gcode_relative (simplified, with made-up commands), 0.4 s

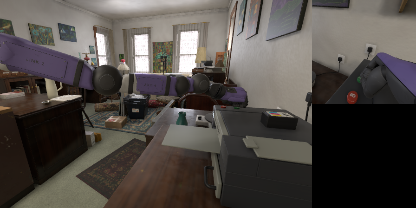R 496 -729 177, 54 -31 -78, 5 -92 40, 0, tips 22 45 80, 18 50 119, 6 36 87, -9 31 78, -20 32 71. Base. Camera -219 -594 370, 91 31 -28, 32 -95 -1

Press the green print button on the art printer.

G91 G1 X0.1 Y-0.1 Z13.2
